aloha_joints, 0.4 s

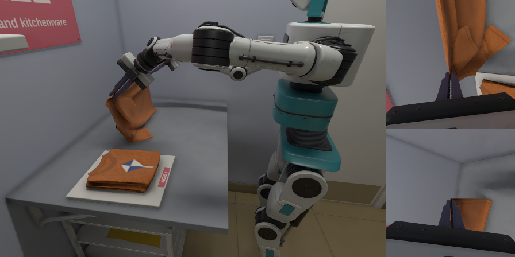R joints 58 2 -15 62 11 -62 95, 800 -148 234, 81 13 -57, -56 -9 -82, 4. L joints 99 33 -104 77 -124 58 -22, 738 238 235, 73 13 -67, -66 -11 -74, 5. Torso joints 402. Base. Camera 208 845 503, 28 -83 -49, -95 -32 1
[1.728, 0.576, -1.816, 1.349, -2.171, 1.013, -0.387, 0.04, 1.014, 0.027, -0.267, 1.074, 0.190, -1.091, 1.660, 0.03, 0.402, 0.000, 0.000, 0.000]

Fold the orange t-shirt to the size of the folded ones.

[1.659, 0.525, -1.826, 1.227, -2.225, 0.921, -0.385, 0.05, 1.010, 0.007, -0.266, 0.926, 0.179, -0.878, 1.642, 0.04, 0.402, 0.000, 0.000, -0.001]
